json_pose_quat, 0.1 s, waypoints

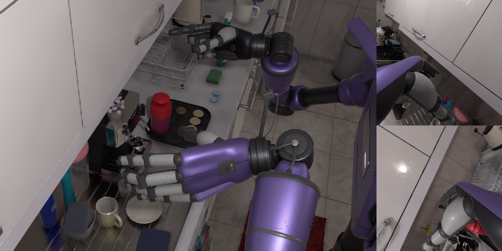R 789 -205 438, 74 67 3, 66 -71 -24, 122, tips 26 -19 216, 27 183 217, 11 76 132, -17 70 117, -38 67 109. L 693 365 488, 82 -37 -43, -45 -89 -9, 168, tips 26 19 216, 37 -182 218, 7 -183 219, -22 -184 213, -49 -181 180. Camera 449 1119 1308, 16 -71 -68, -95 -29 8
{"right": {"position": [0.789, -0.205, 0.438], "rotation": [0.340, -0.675, -0.171, -0.633], "gripper": 0.122, "thumb": [0.026, -0.019, 0.216], "index": [0.027, 0.183, 0.217], "middle": [0.011, 0.076, 0.132], "ring": [-0.017, 0.070, 0.117], "little": [-0.038, 0.067, 0.109]}, "left": {"position": [0.693, 0.365, 0.488], "rotation": [0.087, 0.816, -0.221, 0.527], "gripper": 0.168, "thumb": [0.026, 0.019, 0.216], "index": [0.037, -0.182, 0.218], "middle": [0.007, -0.183, 0.219], "ring": [-0.022, -0.184, 0.213], "little": [-0.049, -0.181, 0.180]}}

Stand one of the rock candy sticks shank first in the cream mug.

{"right": {"rotation": [0.340, -0.674, -0.171, -0.633], "thumb": [0.026, -0.018, 0.216], "index": [0.027, 0.182, 0.217], "middle": [0.011, 0.076, 0.130], "ring": [-0.018, 0.070, 0.116], "little": [-0.037, 0.069, 0.105]}, "left": {"rotation": [0.086, 0.816, -0.221, 0.528]}}
